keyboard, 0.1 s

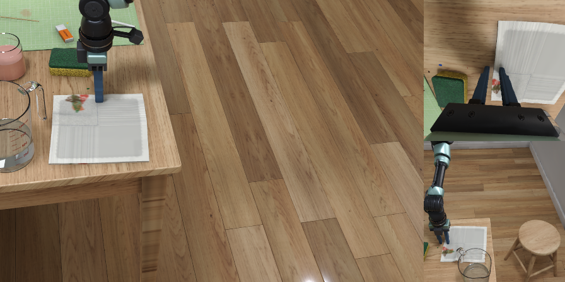R -156 875 910, -1 100 0, 14 0 -99, 22. Camera 1649, 8 74 67, 99 -11 0

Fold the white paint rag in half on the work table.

-
